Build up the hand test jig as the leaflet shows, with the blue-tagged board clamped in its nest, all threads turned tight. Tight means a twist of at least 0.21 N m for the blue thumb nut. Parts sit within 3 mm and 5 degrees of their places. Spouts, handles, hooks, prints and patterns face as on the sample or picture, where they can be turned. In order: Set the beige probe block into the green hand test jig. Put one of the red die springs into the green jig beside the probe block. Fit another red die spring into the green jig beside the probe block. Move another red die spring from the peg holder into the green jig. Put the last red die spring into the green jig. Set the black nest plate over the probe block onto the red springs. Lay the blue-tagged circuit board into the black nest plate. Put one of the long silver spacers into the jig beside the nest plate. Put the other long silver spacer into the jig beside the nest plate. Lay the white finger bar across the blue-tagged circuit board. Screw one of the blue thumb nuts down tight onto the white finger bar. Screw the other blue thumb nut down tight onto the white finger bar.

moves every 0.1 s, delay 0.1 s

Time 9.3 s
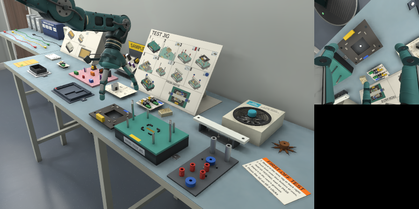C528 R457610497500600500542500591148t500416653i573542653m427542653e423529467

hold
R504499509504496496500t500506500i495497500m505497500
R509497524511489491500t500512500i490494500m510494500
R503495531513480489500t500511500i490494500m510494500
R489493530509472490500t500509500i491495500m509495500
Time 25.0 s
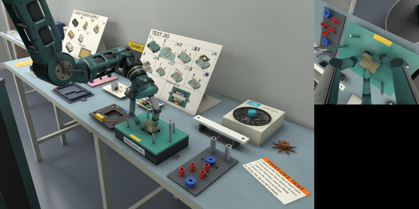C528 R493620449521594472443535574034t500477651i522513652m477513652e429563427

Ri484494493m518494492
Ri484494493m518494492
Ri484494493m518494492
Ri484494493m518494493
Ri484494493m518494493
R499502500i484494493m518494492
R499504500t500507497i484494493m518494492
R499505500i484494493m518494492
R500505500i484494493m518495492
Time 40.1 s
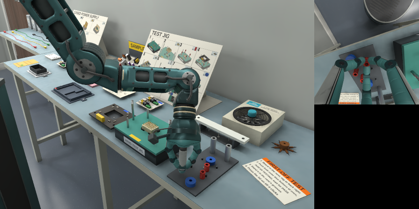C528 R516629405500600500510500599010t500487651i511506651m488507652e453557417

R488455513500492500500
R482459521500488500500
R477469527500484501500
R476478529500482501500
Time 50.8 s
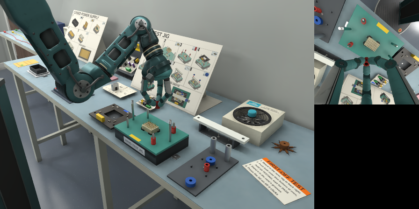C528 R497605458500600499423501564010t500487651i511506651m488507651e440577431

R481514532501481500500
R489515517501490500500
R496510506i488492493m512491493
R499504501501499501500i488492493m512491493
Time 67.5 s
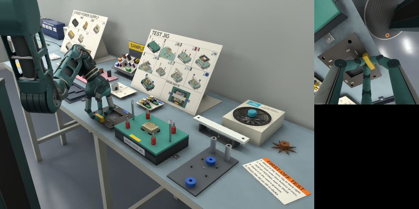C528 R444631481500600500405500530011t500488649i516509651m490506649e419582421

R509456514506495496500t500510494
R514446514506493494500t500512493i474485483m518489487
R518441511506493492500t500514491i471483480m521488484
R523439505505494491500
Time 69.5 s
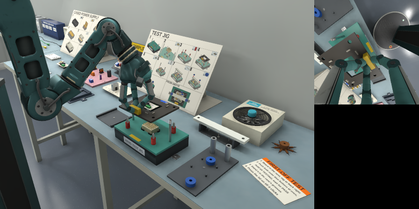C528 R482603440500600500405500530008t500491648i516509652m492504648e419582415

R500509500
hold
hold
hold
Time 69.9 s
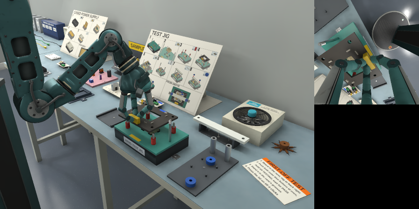C528 R481608440499600500405500531008t500491648i516509652m492504648e417582413

hold
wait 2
R502501502502500500500
R504503503503501501500
R503508502
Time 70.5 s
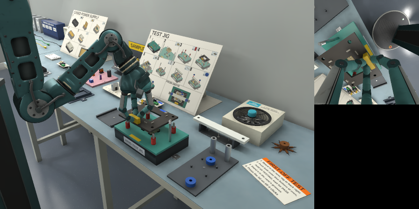C528 R482609440499600501405499531008t500491648i516509652m492504648e417582413

R501512501501500501500
R499514500
R500513500
R500511499
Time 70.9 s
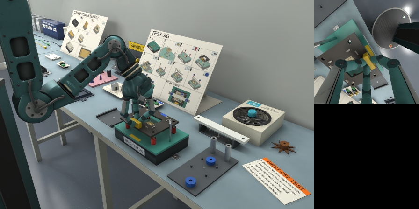C528 R482614440498600502405497531008t500491648i516509652m492504648e416582412

R500509500
hold
R500501500
hold
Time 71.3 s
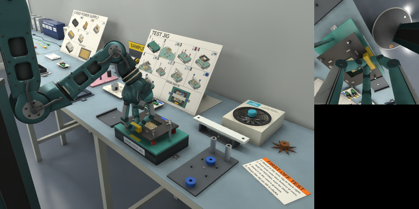C528 R482617440498600502405497531008t500491648i516509652m492504648e415582412

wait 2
Rt500508494i475485483m516491488
R500499500t500492501i492495494m498501498
Rt500474504i514508500m477513503
R500497500t500468505i522512501m473516504
R500489500t500472503i524514501m470517503
R500478501t500487501i513508501m484509502
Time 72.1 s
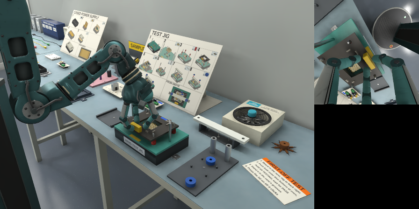C528 R482616440498600502405497531043t500468652i526515652m476514651e415582412

R501464508i504503500m494504500
R502456517
R504463533499499500500
R506478546
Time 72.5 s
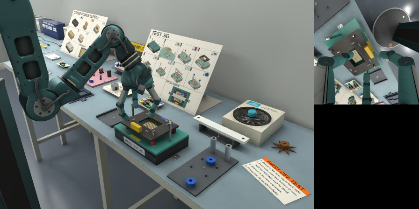C528 R483603443499600503405498531073t500455653i539523652m461522652e422582416

R507495555499499500500
R507506557500499500500
R506511557500499500500
R507513556500499500500
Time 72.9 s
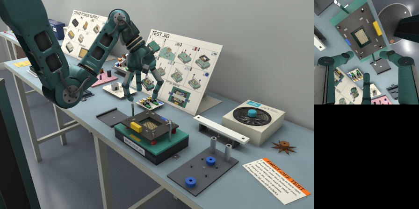C528 R485599464499600501405499530073t500455653i539522652m461522652e432579429

R507514556
R507514556500499499500
R507514557501498499500
R507514557
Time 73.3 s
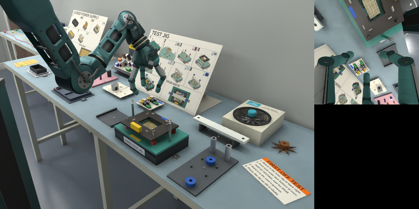C528 R488605487499600500404499529073t500455653i539522652m461522652e438574443

R507517556501499500500
R507521553500499499500
R507529547
R505535538
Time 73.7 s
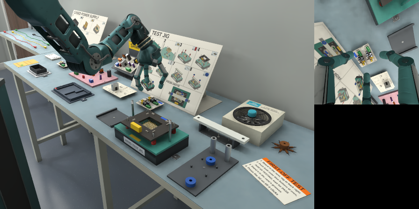C528 R491612510499600499404499527073t500455653i539522652m461522652e443565458

R503534523
R501528510501499500500
R501516501
hold
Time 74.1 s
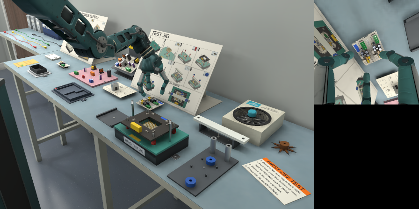C528 R492625521499600499403500526073t500455653i539522652m461522652e446557468

hold
hold
Rt500506500i507504501
hold
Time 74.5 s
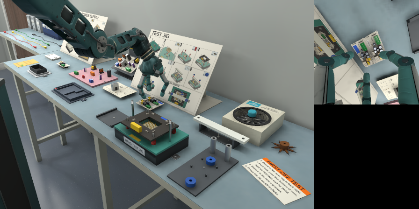C528 R492626521500600500403500526073t500455653i539522652m461522652e446557467

Ri507504501
Ri507504500
Ri507504500
Ri507504500
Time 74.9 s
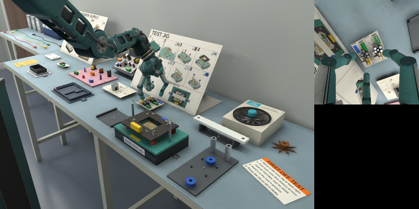C528 R492626521500600500403500526076t500461653i547527653m461522652e446557467

Ri506503499
hold
hold
R498507500
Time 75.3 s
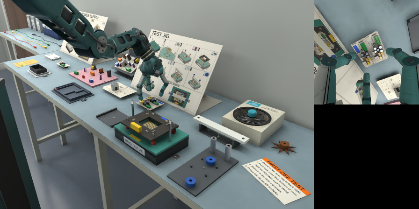C528 R492626521500600500403500526081t500461653i554531653m461522652e446557467

R497513499500501500500
R497516499
R499514500
R500509500
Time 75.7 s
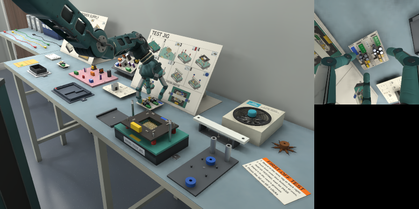C528 R491630520500600500404500526082t500461653i555532652m461522652e446557468

hold
hold
hold
hold
Rt500507500i494496500m504497500
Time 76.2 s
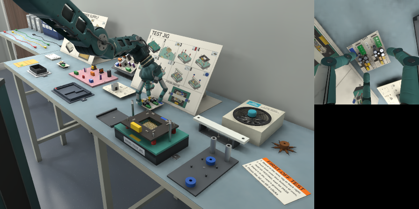C528 R491632520500600500404500526082t500461653i555532652m461522652e446556469

hold
Rt500506500m504497501
Rm504498500
Rt500502500i497498500
Rt500503499i496497500m504498500
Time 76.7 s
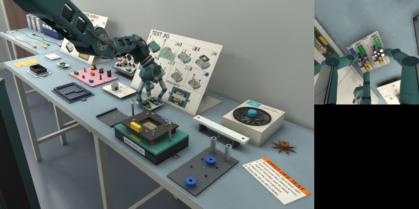C528 R491632520500600500404500526070t500468653i550529652m466520653e446556469

Rt500504499i494497500m505497500
Rt500504499i493496500
Rt500505498m506496499
Rm507496498
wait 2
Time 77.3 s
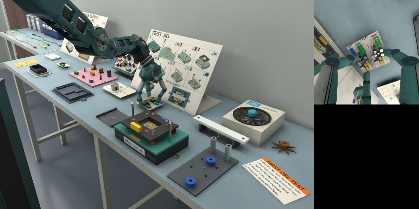C528 R491632520500600500404500526068t500469652i549528652m467519653e446556469

R500489500
R500477498
R500465490
R500459480
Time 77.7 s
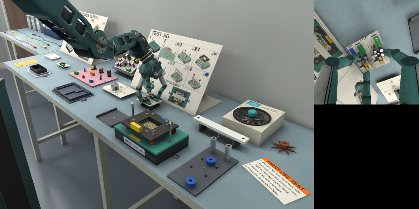C528 R492627520500600500404500526067t500469652i549528652m467519653e445557467

R501460467
R501466457
R501473449
R502477446
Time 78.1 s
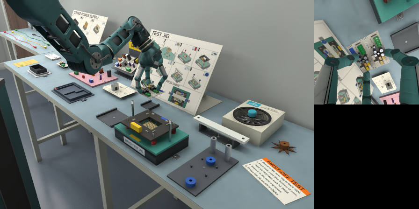C528 R492611506500600500404500526067t500469652i549528652m467519653e443566457

R502480445
R502481445
R501481445
R501482445
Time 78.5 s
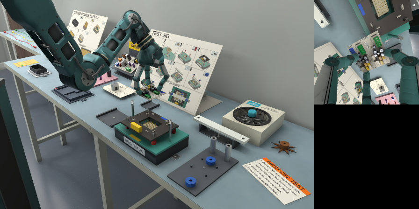C528 R492603484500600500404500526067t500469652i549528652m467519653e440574443

R502487445
R502495445
R501513452
R501529464
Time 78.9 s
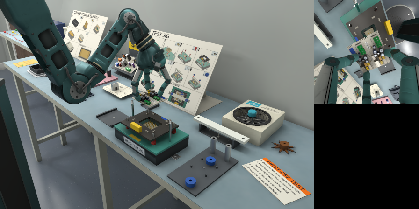C528 R493599462500600500404500526067t500469652i549528652m467519653e436578431

R500534479
R500529492
R500517499
hold
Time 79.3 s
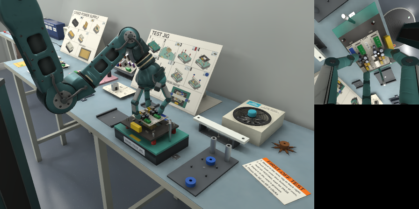C528 R493611454499600500404499526067t500469652i549528652m467519653e429581422

hold
hold
hold
R500500500
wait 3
R501502500
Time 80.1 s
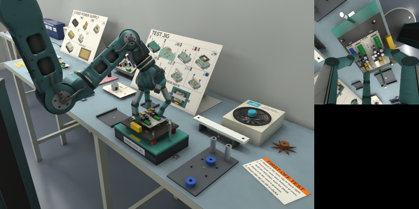C528 R493612454500600500404500526067t500469652i549528652m467519653e428581422

R502504501501499501500
R502507501
R501509501
R499510500
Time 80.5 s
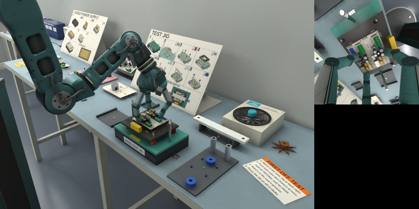C528 R494614454499600501403499526067t500469652i549528652m467519653e429581422

R499508500
hold
hold
hold
hold
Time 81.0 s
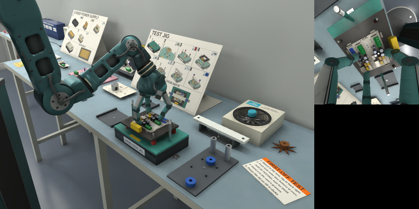C528 R493617454499600500403499525067t500469652i549528652m467519653e428581421

hold
Rt500493500i503502500m495503500
Ri505503500
Rt500493500i506503500m494503500
Rt500498500i502501500m496502500
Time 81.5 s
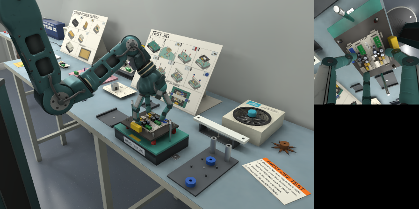C528 R493617454499600501403499526076t500463652i552530653m464521653e428581421

Rt500501500m495503500
Rt500503500i499499499m494504500
Ri498499499m493504501
R500501500i498499500m496502501
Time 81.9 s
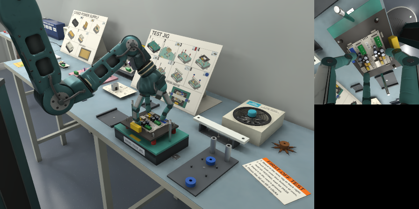C528 R493617454499600501403499526079t500463652i552530652m460523652e428581421

Rt500499500m501499500
Ri500500501m504498500
hold
Rm503498500
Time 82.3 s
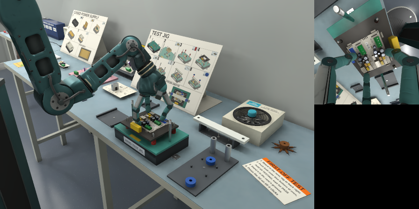C528 R493617454499600501403499526079t500463652i551530653m460523653e427581421

R500498500t500501500m504498499
R500492500m505497499
R500485500m506496499
R500479500m502499500
R500478500t500499500m498501500
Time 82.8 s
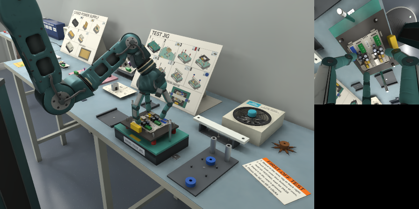C528 R493614454499600501403499526075t500464652i551530653m465520652e428581422

R500485500t500498500
Rm497502500
hold
R501500500
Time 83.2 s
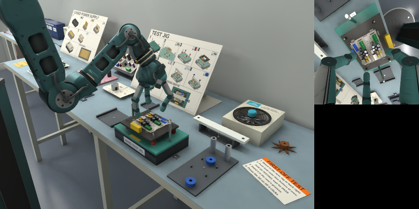C528 R493608454499600501403499526077t500462652i551530653m462522652e430581423

R501498500t500502500i498499499m502499500
R504491498500501500500t500508500i493496499m507496500
R510483494500502500500t500511500i490494500m510494500
R525482486499504500500t500511500i489494500m510494500
R539487478499507500500i489494500m510494500
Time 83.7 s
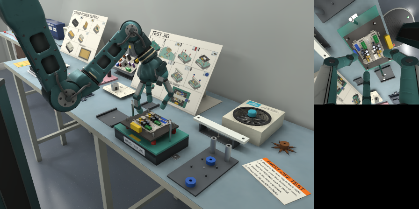C528 R495604453499600501404499527064t500469652i545526652m468519652e433580424

R547494473500509500500t500504500i490494500m510494500
R550499472500509500500t500503500i490494500m504498500
R550503472500509499500i490494500m504498500
R549504472499509499500i490494500
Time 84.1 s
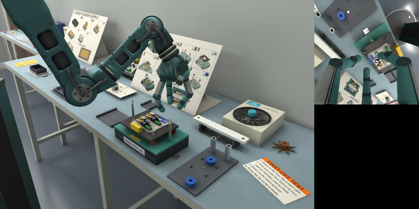C528 R513601443498600500407498537041t500477652i533519652m479512652e445577426

R549504472499509499500i490494500
R550504472499509499500t500503499i498499499m503498499
R549508472500509499500t500510496i491495495m513493494
R548513473500508499500t500500501i497498500m501500500
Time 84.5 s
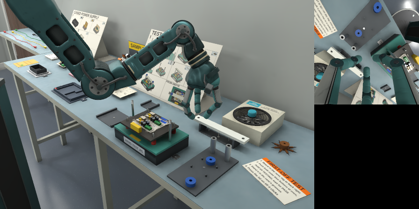C528 R533603432498600500413499549030t500478652i522513652m481511652e459570425

R542521476500507498500t500502499i494496498m504498498
R535529480499506498500t500495502i504502503m494503503
R521531489499504499500t500498500i502501501m497502501
R509526496t500497501i501501502m496502502
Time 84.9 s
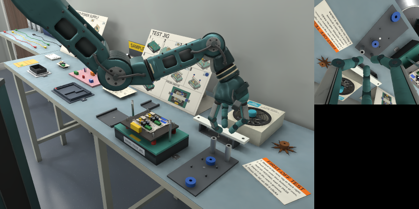C528 R550611421499600500418499557021t500482651i518510650m485508650e472563422

R501516500t500498501
Rt500499501
hold
R500500501
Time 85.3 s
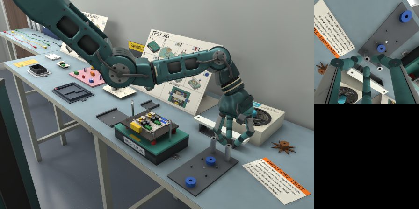C528 R552618420499600499419500559027t500478652i519511652m482510652e473561422

hold
hold
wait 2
R500509500
R500517500
